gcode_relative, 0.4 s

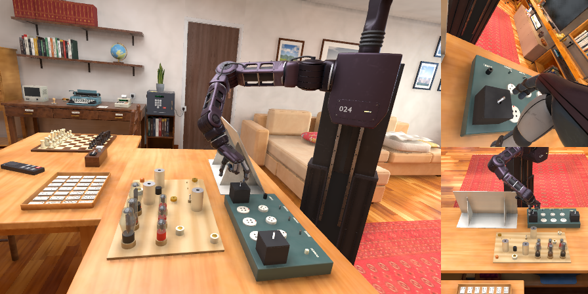R 297 -338 932, 1 1 -100, -12 99 1, 76, tips 13 -5 104, 20 83 105, 5 83 105, -8 34 55, -18 32 50. Base. Camera 1006 -31 1259, -85 -44 -28, -48 87 8

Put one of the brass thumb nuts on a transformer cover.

G91 G1 X10.9 Y-17.0 Z2.5 A-0.1 B0.2 C-16.1 S44.8
M100 (thumb) 0.0 17.5 0.2
M100 (index) -0.1 -16.7 0.2
M100 (middle) 0.0 -16.3 0.1
